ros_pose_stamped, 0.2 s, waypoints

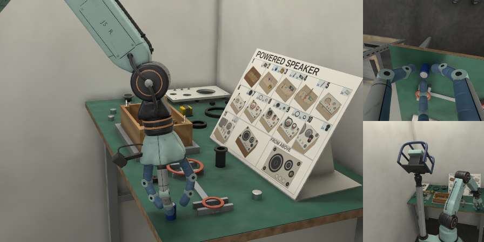R 430 -260 35, 9 -18 -98, 42 90 -12, 38, tips 0 -27 147, 23 14 147, -23 13 147. Base. Camera 165 -1017 481, 34 89 -32, 93 -35 0
pose: {position: {x: 0.4303, y: -0.2605, z: 0.0349}, orientation: {x: 0.212, y: 0.972, z: -0.076, w: 0.064}}
gripper: {position: 0.0375}
thumb: {thumb_x: 0.0000, thumb_y: -0.0266, thumb_z: 0.1467}
index: {index_x: 0.0232, index_y: 0.0136, index_z: 0.1467}
middle: {middle_x: -0.0233, middle_y: 0.0132, middle_z: 0.1468}
base: {forward: 0.0000, left: 0.0000, turn_left: 0.000}

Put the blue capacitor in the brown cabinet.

pose: {position: {x: 0.4294, y: -0.2597, z: 0.0316}, orientation: {x: 0.207, y: 0.973, z: -0.078, w: 0.066}}
thumb: {thumb_x: 0.0000, thumb_y: -0.0267, thumb_z: 0.1467}
index: {index_x: 0.0233, index_y: 0.0131, index_z: 0.1469}
middle: {middle_x: -0.0234, middle_y: 0.0130, middle_z: 0.1469}
